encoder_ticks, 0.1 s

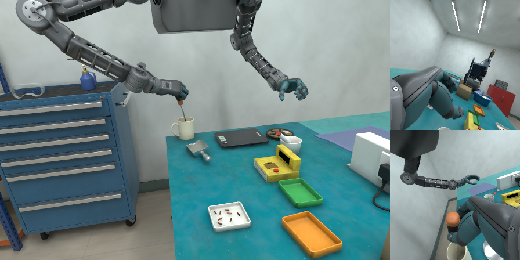R joints -10 80 -69 134 -57 25 122, 12 -116 984, -68 47 -57, 52 85 7, 26, tips 15 27 124, 21 67 125, 4 68 125, -12 62 122. L joints -56 19 8 115 -18 31 89, 291 257 968, 56 -73 -39, -82 -42 -40, 44, tips 14 -17 124, 21 -76 126, 4 -76 126, -13 -77 121. Torso joints 511. Base. Camera 984 -450 1196, -86 36 -35, 41 91 -6
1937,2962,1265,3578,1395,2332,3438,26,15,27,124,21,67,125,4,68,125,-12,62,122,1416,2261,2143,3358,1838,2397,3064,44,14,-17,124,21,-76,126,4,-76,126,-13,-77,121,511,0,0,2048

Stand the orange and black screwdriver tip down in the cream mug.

1933,2904,1254,3514,1382,2342,3424,11,18,56,113,20,49,119,4,57,121,-12,61,122,1416,2261,2143,3358,1838,2397,3064,45,15,-16,124,21,-76,126,4,-76,125,-13,-76,121,511,0,0,2048
